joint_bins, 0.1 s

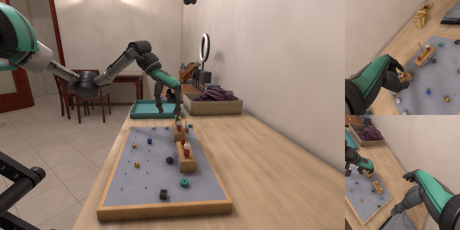R joints 109 19 -59 79 -105 93 -153, 552 4 426, 0 0 -100, 86 52 0, 96, tips 15 -12 123, 21 106 124, 4 106 125, -13 107 122, -28 104 102. L joints 42 41 -22 108 47 -83 19, 556 207 147, -1 -8 -100, -97 25 -1, 19, tips 15 -23 125, 15 -71 126, 6 -43 73, -10 -41 65, -22 -40 58. Torso joints 228. Camera 576 -359 319, -1 95 -32, 100 1 1

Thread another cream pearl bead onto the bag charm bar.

128 128 128 128 128 128 128 255 128 128 128 128 128 128 128 128 128 128 128 128 128 128 128 113 140 139 134 135 135 122 49 128 128 128 128 128 128 128 128 128 128 128 130 128 128 128 128
